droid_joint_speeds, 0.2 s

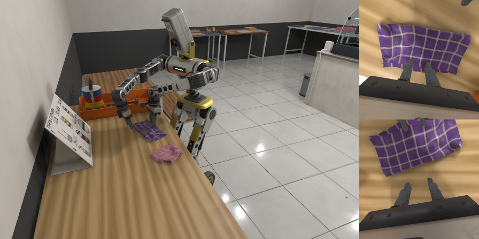R joints 86 -13 -95 16 102 -94 -135, 552 0 72, -21 6 -98, 28 96 0, 43. L joints 101 24 -114 106 87 -65 67, 422 57 55, 13 -4 -99, -27 -96 0, 30. Torso joints 368. Base. Camera 1225 1047 760, -64 -60 -48, -68 73 0

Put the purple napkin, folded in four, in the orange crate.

[0.01, 0.25, 0.01, 0.55, -0.01, 0.10, 0.24, 0.61, -0.01, -0.02, -0.01, 0.03, -0.03, 0.00, 0.10, 0.70, 0.000, 0.000, 0.000, 0.00]
